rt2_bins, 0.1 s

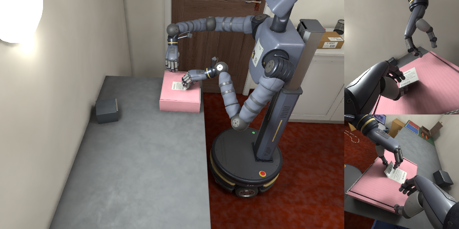R 553 -100 935, -15 -10 -98, 13 98 -12, 39, tips 15 20 124, 21 74 125, 4 74 125, -13 75 122, -28 77 109. L 483 21 908, 43 -8 -90, -90 -7 -42, 18, tips 15 -31 124, 21 -63 125, 4 -63 125, -13 -64 122, -27 -66 109. Base. Camera 518 1270 1879, 3 -71 -70, -100 -5 1

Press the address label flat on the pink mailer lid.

0 127 133 128 128 128 128 150 128 128 128 128 128 128 128 128 128 128 128 128 128 128 128 128 128 128 128 128 128 207 128 128 128 128 128 128 128 128 128 128 128 128 128 128 128 128 128 128
